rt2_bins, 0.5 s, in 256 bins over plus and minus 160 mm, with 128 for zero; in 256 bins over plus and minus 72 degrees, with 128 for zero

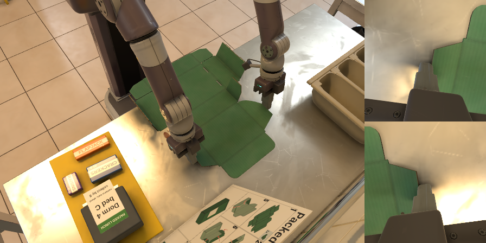R 650 -160 30, 33 5 -94, 3 -100 -5, 0. L 646 173 29, 33 -4 -94, 0 -100 5, 0. Base. Camera 839 -371 776, -36 31 -88, 60 80 4

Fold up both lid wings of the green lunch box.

0 129 166 147 153 127 137 255 130 90 148 103 126 120 254 128 128 128
